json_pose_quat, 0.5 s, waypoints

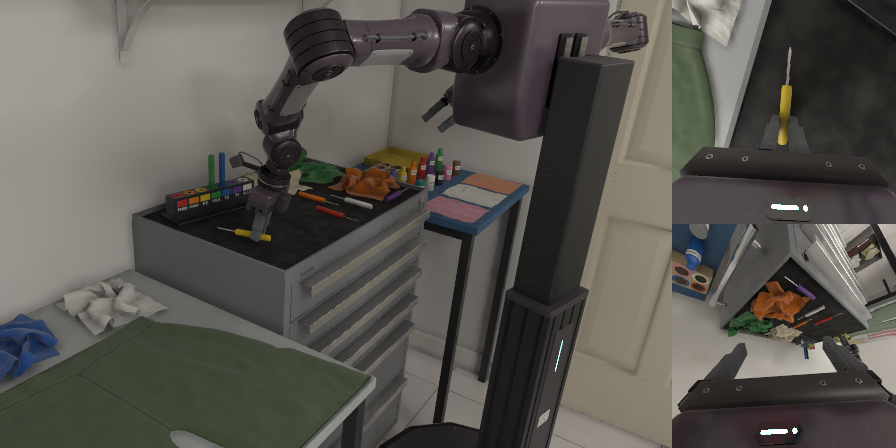R 404 -188 1158, 35 66 -67, -88 47 0, 110. L 356 443 991, 21 12 -97, 49 -87 0, 13. Base. Camera -652 1168 1545, 67 -64 -39, -67 -74 7
{"right": {"position": [0.404, -0.188, 1.158], "rotation": [0.349, -0.469, 0.784, 0.209], "gripper": 0.110}, "left": {"position": [0.356, 0.443, 0.991], "rotation": [0.031, -0.960, -0.253, -0.117], "gripper": 0.013}, "base": [0.000, 0.000, 0.000]}

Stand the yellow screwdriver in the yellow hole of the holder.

{"right": {"position": [0.404, -0.189, 1.158], "rotation": [0.350, -0.468, 0.784, 0.210]}, "left": {"position": [0.330, 0.437, 1.009], "rotation": [0.024, -0.913, -0.403, -0.062], "gripper": 0.000}}
